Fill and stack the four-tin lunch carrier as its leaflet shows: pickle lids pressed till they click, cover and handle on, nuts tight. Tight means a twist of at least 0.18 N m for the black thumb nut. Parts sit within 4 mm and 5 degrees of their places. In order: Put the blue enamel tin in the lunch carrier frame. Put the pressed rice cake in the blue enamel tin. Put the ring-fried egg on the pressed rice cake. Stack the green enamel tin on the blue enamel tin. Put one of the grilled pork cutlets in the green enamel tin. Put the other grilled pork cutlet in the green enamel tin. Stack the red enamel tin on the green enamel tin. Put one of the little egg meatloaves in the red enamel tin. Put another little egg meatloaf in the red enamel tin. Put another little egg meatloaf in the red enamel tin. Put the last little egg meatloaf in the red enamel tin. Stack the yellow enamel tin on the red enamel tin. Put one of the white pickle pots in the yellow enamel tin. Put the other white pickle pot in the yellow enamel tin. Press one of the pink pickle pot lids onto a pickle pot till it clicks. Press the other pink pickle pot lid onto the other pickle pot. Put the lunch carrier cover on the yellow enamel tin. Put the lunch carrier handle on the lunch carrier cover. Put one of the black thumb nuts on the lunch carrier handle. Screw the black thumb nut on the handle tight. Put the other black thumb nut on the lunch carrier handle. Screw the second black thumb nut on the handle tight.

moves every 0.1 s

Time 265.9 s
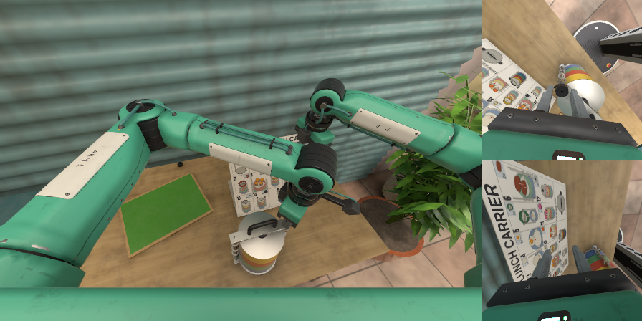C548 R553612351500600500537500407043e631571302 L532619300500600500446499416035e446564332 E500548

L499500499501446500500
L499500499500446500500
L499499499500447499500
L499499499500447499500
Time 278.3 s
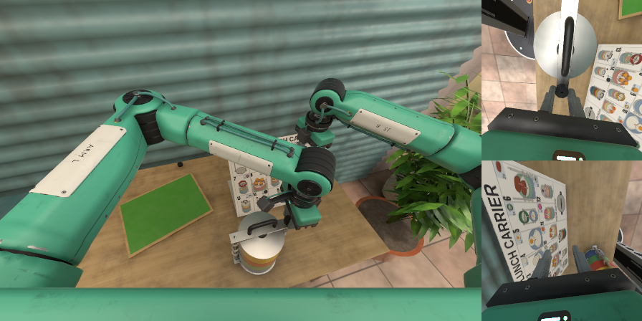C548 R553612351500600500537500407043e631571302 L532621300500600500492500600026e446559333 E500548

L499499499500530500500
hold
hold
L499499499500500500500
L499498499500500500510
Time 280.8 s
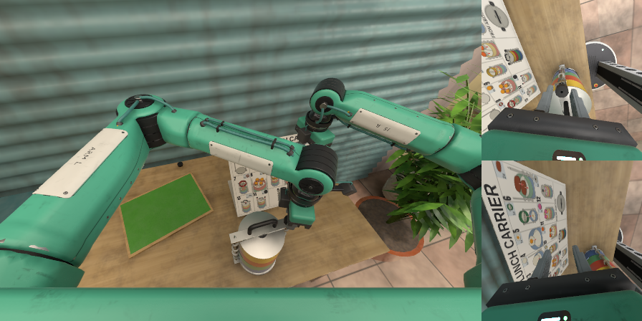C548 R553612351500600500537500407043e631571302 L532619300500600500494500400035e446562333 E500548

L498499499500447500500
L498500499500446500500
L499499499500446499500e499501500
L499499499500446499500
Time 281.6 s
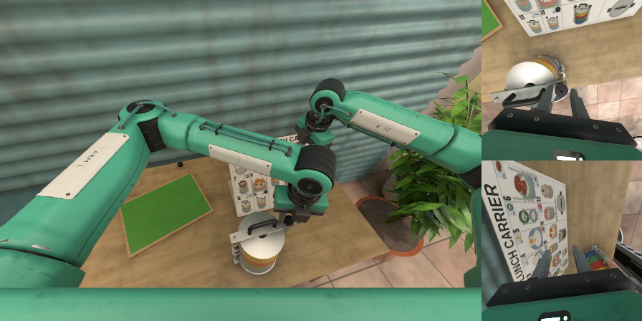C548 R553612351500600500537500407043e631571302 L532619300500600500600500501035e446565332 E500548

L499499499500447499500e498503500
L499500499500449499500
L499502498500461500500
L499504498500475500500
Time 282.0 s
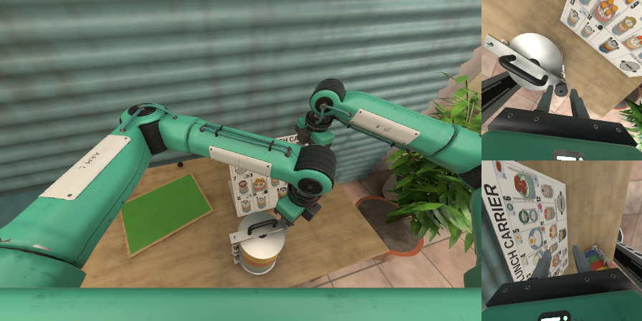C548 R553612351500600500537500407043e631571302 L532620300500600500574500568035e446567332 E500548

L499503499500488500500
L499501499
hold
L499499499500501500479
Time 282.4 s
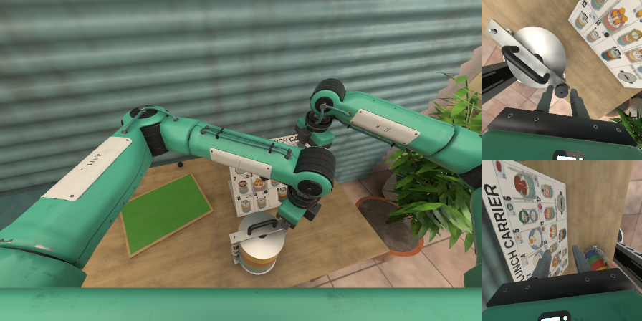C548 R553612351500600500537500407043e631571302 L532621300500600500566501575035e446568332 E500548

hold
hold
hold
L499499499501503499500
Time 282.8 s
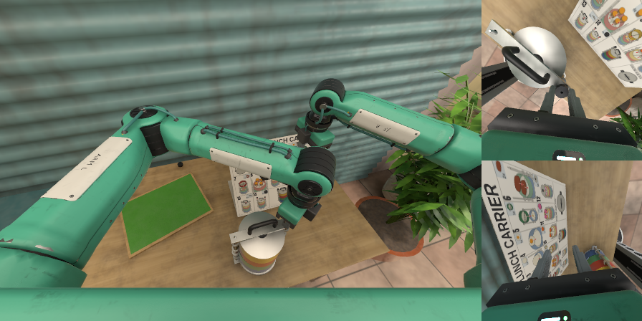C548 R553612351500600500537500407043e631571302 L532621300499600499567501575026e446568332 E500548

L499499499501522499500
L499499499500542500500
L499499500500551500500
L499499500500550500500e501493500
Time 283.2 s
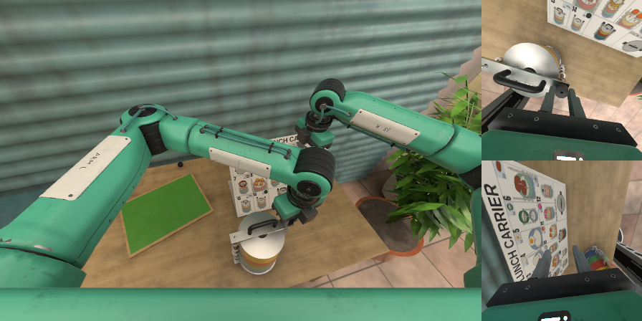C548 R553612351500600500537500407043e631571302 L532621300500600500595500531026e446567332 E500548

L500499500500538500500
L500499500500524500500
L500499500501518500500
L500499500501518500500
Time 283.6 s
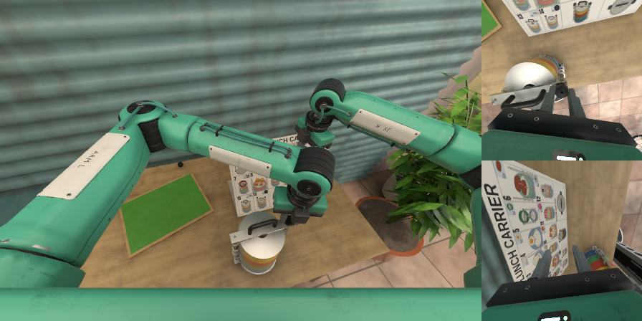C548 R553612351500600500537500407043e631571302 L532621300500600500599500486026e446565333 E500548

L500499500500517500500
L500499500500519500500
L500499500501532500500
L500499500501545500500
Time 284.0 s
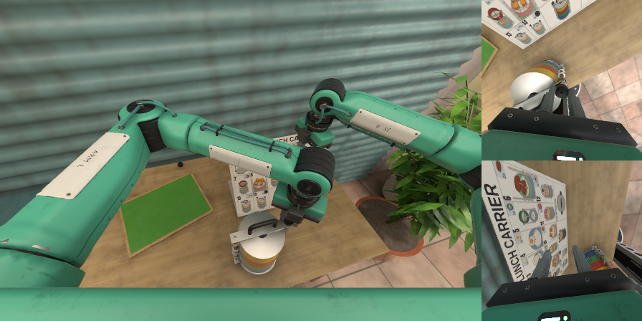C548 R553612351500600500537500407043e631571302 L532621300500600499587500451026e446564333 E500548

L500499500501551500500
L500499500501553500500e501493500
L500499499501553500500
L500499499501553500500
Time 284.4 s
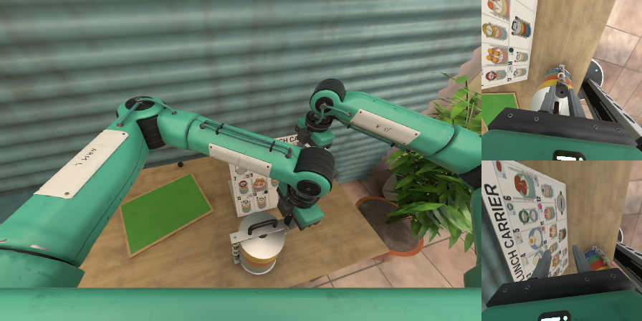C548 R553612351500600500537500407043e631571302 L532621300500600500526500403026e446562333 E500548

L500499499501552500500
L501499499500552500500
L501499499500553500500
L500499499500552500500
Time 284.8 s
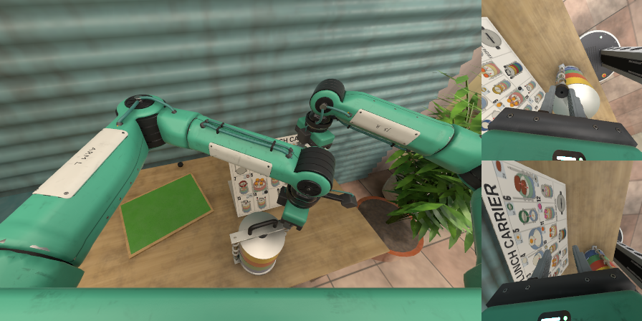C548 R553612351500600500537500407043e631571302 L532621300500600500448500415026e446561333 E500548

L500499499500552500500e500496500
L500499498500552500500
L500499498500553500500
L500499498500553500500
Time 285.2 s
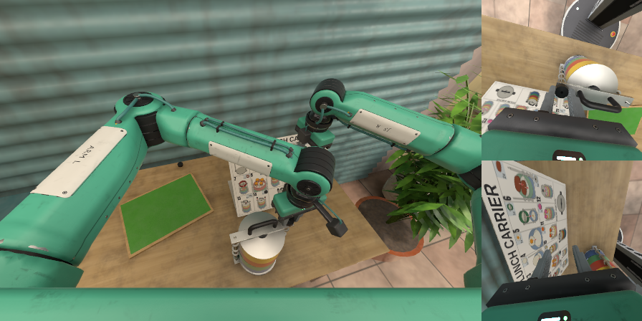C548 R553612351500600500537500407043e631571302 L532621300500600500402500479026e446560333 E500548

L500499498500552500500e500497500
L500499498500553500500
L500499498500553500500
L499499498500553500500
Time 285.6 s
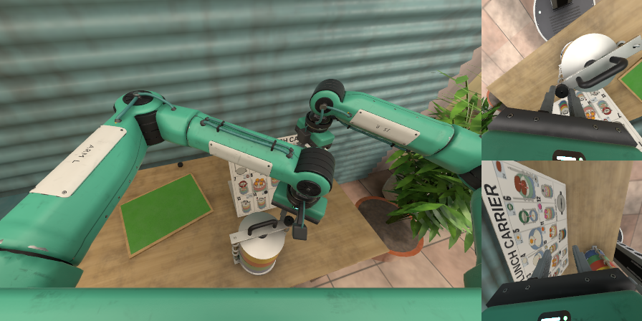C548 R553613351500600500537500407043e631571302 L532621300500600500417500556026e446559333 E500548

L499499498501553500500
L499499498500552500500
L499499499500553500500e500496501
L499499499500549500500
